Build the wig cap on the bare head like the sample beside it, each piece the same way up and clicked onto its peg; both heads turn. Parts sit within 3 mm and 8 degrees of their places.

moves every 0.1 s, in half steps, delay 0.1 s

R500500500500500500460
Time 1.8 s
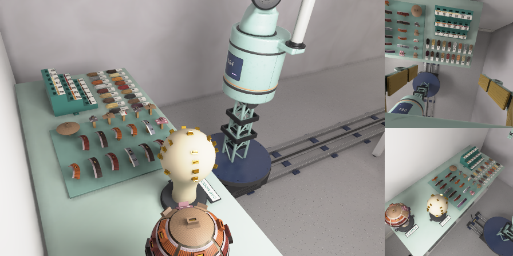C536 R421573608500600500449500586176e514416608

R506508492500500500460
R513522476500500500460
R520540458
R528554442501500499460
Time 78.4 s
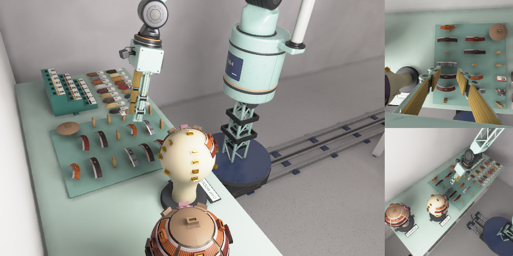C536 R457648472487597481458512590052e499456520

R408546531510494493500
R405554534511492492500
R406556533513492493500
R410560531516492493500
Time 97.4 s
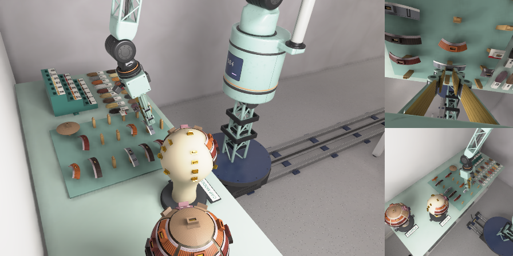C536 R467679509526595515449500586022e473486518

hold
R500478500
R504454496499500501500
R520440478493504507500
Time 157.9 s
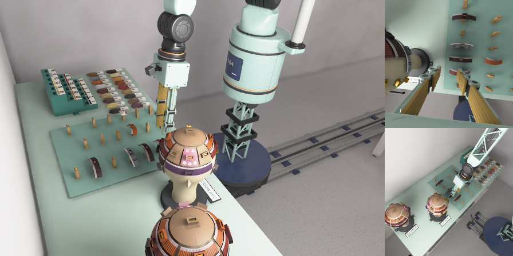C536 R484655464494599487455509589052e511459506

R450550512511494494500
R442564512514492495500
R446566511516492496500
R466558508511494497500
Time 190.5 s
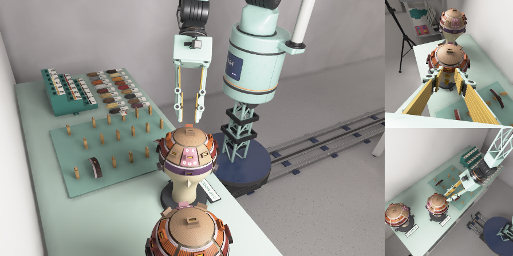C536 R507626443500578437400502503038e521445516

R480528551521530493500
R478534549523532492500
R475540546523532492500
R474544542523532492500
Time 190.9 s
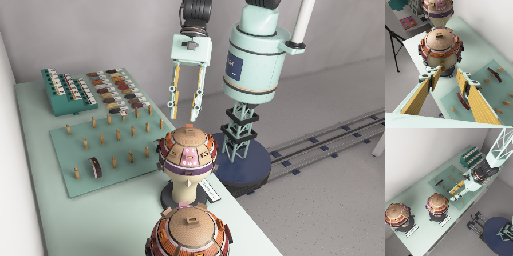C536 R502633453493586449403506525052e522445516

R473548538523532492500
R474552536523532492500
R473552535523532492500
R473552535521532493500
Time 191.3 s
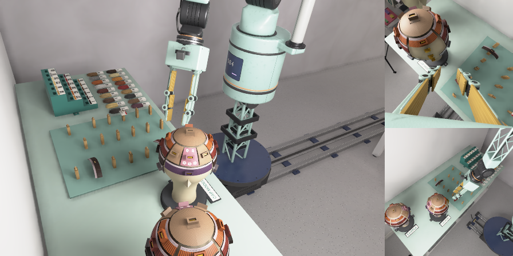C536 R497643461489593464412508547052e519450511

R473552535521532493500
R473554532521532490500
R473554532521532490500
R474552531520530489500
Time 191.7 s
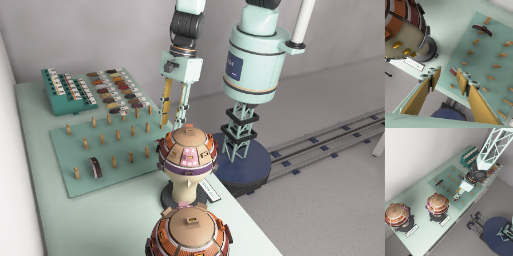C536 R491655469490598481426506567052e514458506

R474550528519530488500
R473548524517530486500
R477548522516528487500
R488544514511520492500
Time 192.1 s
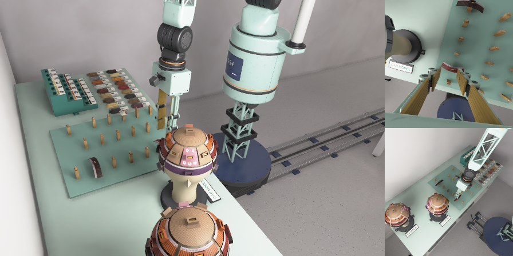C536 R486666474497600496443502582052e506468502

R496536507506512497500
R499522504
R499506501500500500500
hold
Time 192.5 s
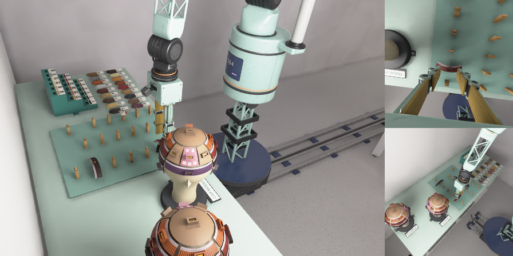C536 R485672476500600500449500586052e503473500

hold
R500518500
R500534500
R499540499
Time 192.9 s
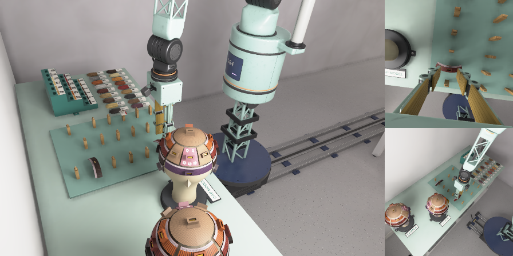C536 R485674476500600500449500586052e502476498

R500528500499500501460
R501516501499500501460
R500510500500500500460
R500504500500500500460
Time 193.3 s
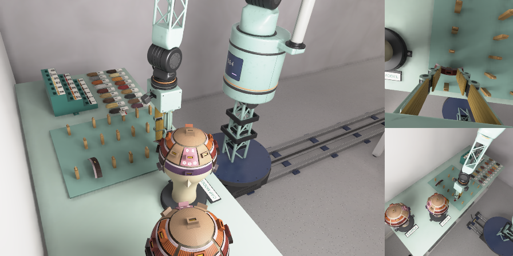C536 R485680476500600500449500586039e501480497

R500500500500500500468
hold
R500500500
hold
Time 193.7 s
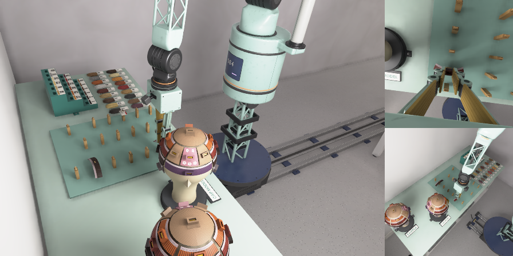C536 R485680476500600500449500586022e501480497

hold
hold
R500478500
R500458500499500501500
R504444499494494506500
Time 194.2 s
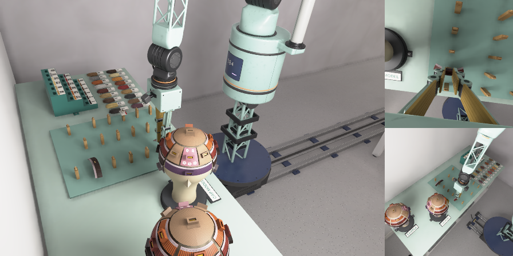C536 R485675476500600499449500586022e502476498

R506448494490484510500
R510452490486478511500
R513456487481476515500
R514460486479474515500
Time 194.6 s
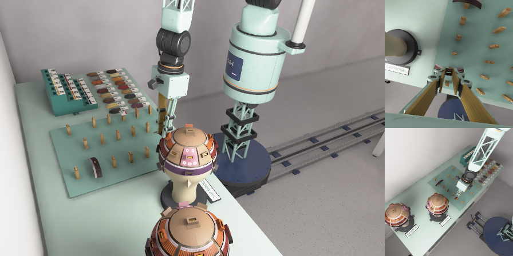C536 R487665474492599488437504577022e508466503

R517458486477474514500
R520458483479474512500
R521458482477472511500
R521458482477472511500
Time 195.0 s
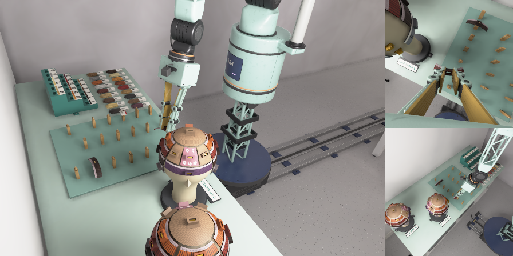C536 R491656471485594470422507562022e512459507

R520458483476474510500
R521460482476474510500
R522460479474472508500
R522460479474472508500
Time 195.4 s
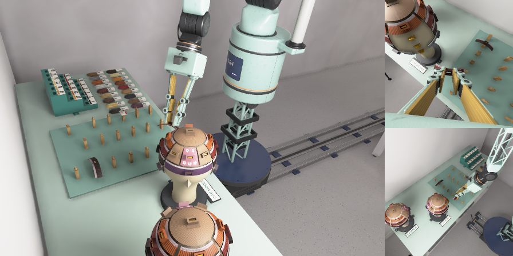C536 R495647467485587453411509545022e511455511

R522460479473472507500
R523462478472474508500
R523462478472474508500
R523466475472474508500
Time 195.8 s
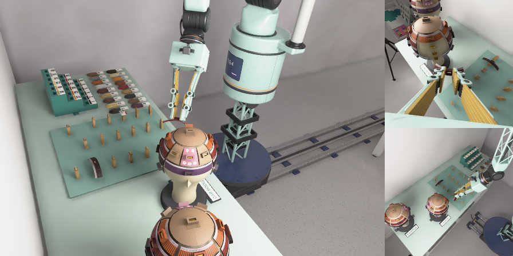C536 R501638462490576436404508525022e507456514

R522468473472474508500
R522472471469474508500
R519478468469474508500
R515486466469476508500
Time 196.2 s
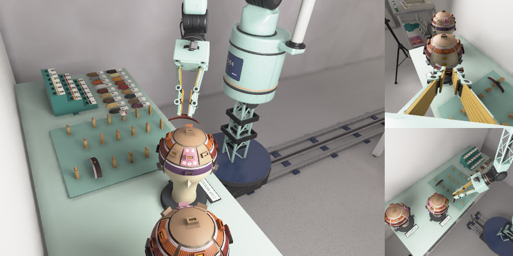C536 R505631456497562421400504507022e500462513

R512494466472478508500
R506504466479484507500
R502514467
R500514477
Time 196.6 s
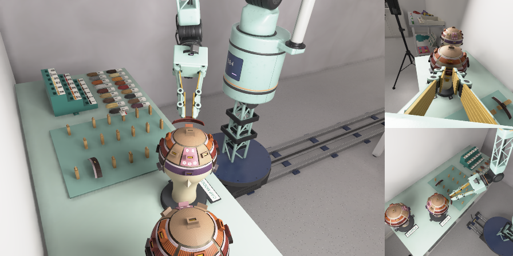C536 R508632449504550414400500495022e493472510

hold
hold
R500500503500500500500
hold
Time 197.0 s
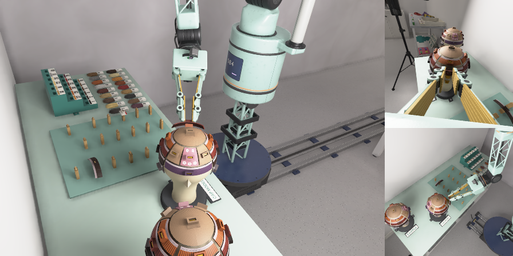C536 R508632448504550413400500495022e493473509

hold
R500506492
R500510483
R500512480
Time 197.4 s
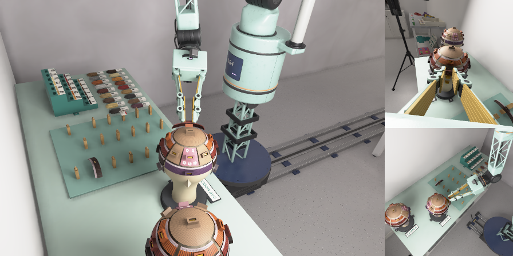C536 R508633446505550413400500495022e493474508

R500510483
R500508483
R503510480
R502514476
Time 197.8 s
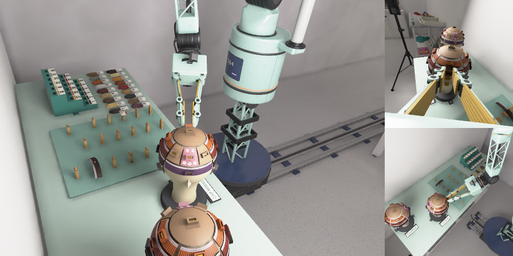C536 R508635443505550413400500495022e494476505

R502516473
R500518472
hold
hold
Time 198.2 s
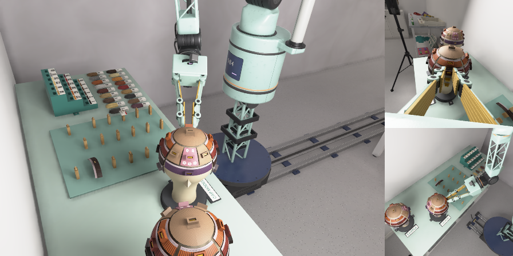C536 R508635443504550413400500495022e494476505

R500508489
R500500500
R500498503
hold
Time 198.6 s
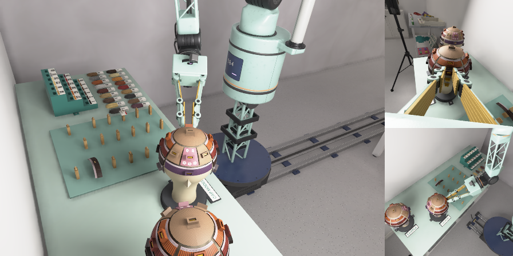C536 R508635443504550413400500495022e494476505

hold
R501500499500500500516
hold
hold
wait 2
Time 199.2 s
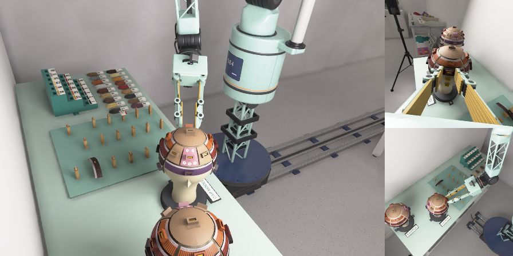C536 R508635443504550413400500495038e494476505

hold
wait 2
R497494514503502500500
R488488528507504499500
R470490535516512496500
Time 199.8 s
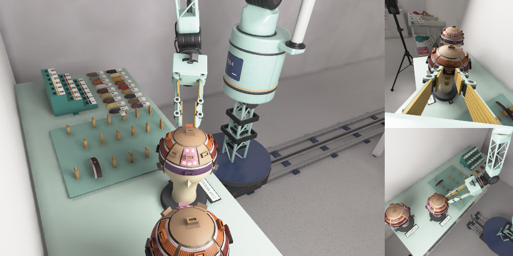C536 R507634446503551414400500497038e494473507

R453500532523520495514
R440508527527526493500
R430514523530528493500
R425524515530530493500
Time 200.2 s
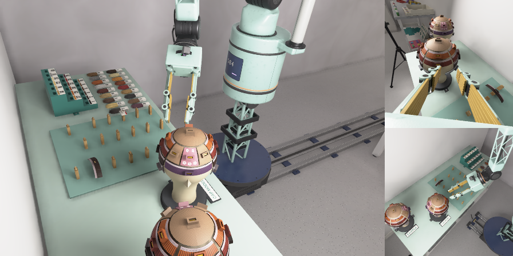C536 R495635452493565424401505513052e499462514

R422530506531530495500
R421534496531532495500
R419536492528532495500
R420538489528532495500
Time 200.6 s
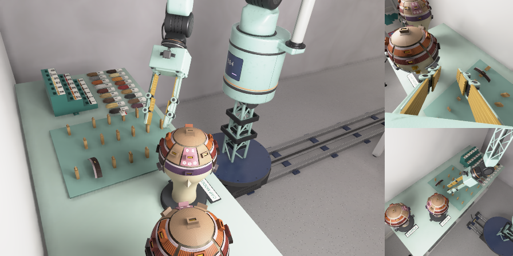C536 R478642452484579440406506534052e502459514

R418540488530532493500
R421538485530532493500
R421538482527532493500
R421540482526532492500
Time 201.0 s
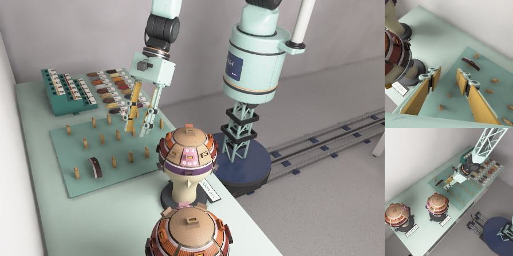C536 R461651449479590461416504554052e502463510

R420540481526532489500
R420538481524530488500
R420536481521528485500
R410534485519530482500
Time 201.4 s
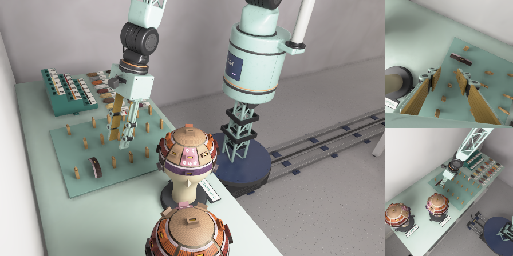C536 R445659445483597482430501572052e497474504

R422538489519528482500
R437540486517526483500
R445538489514524483500
R465538492510516487500
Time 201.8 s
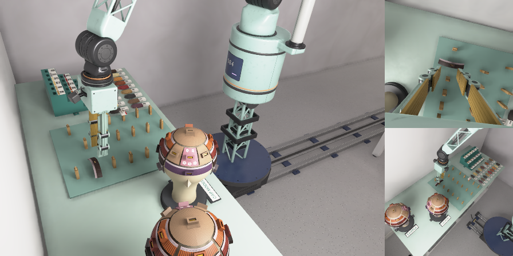C536 R431667443497600498446500584052e485492501

R482536496504508493500
R496522499500504500500
hold
hold
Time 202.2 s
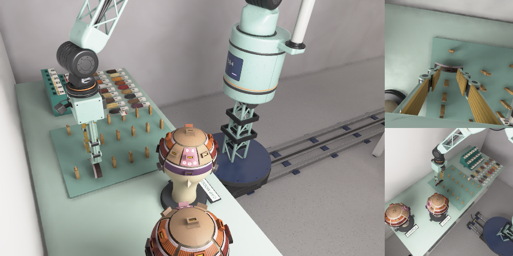C536 R428672442500600501449500586052e482500499

R500498500499500501500
R499502499
R499516499
R499534499
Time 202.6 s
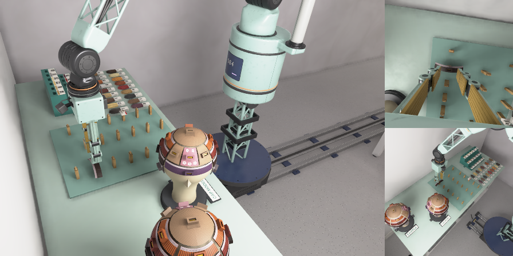C536 R428673442500600500449500586052e482500499

R500538500
R500530500500500500460
R500516500499500501460
R500510500499500501460
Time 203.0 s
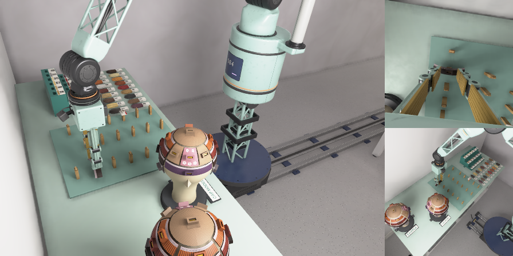C536 R428679442500600500449500586044e481505498

R501504501500500500460
R500500500500500500470
hold
hold
